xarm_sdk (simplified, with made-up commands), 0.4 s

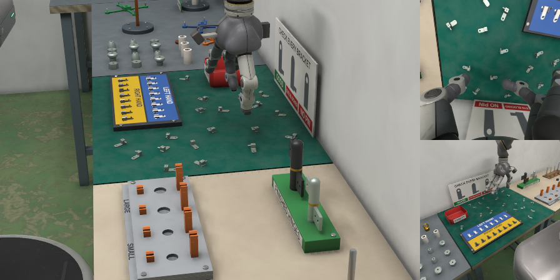R 677 -181 883, -1 3 -100, -18 98 3, 68, tips 0 -56 176, 30 125 157, 0 35 164, -30 125 157. Camera 521 -1571 1446, 6 90 -43, 100 -8 -2
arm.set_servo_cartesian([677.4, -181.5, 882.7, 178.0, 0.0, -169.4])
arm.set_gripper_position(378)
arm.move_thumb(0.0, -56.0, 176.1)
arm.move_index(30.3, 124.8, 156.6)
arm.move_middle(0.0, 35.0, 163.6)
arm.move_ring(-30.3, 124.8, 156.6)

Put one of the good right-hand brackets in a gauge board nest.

arm.set_servo_cartesian([677.4, -181.8, 882.8, 178.0, 0.0, -169.4])
arm.set_gripper_position(191)
arm.move_thumb(0.0, -37.9, 160.2)
arm.move_index(30.3, 124.8, 156.7)
arm.move_middle(0.0, 17.0, 160.3)
arm.move_ring(-30.3, 124.8, 156.7)
